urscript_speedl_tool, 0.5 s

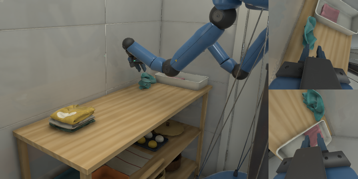R 327 335 1696, -56 79 24, -47 -55 69, 28. L 59 385 1616, 40 79 47, 87 -16 -47, 28. Base. Camera 526, 1 31 95, 100 -2 0

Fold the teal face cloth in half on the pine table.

speedl(in_tool([0.015, 0.003, 0.002, 0.04, 0.13, -0.32]), a=5) # right
rq_move(179) # right
speedl(in_tool([-0.037, -0.021, 0.009, 0.05, 0.10, -0.41]), a=5) # left
rq_move(178) # left
set_base([0.000, 0.000, 0.000])
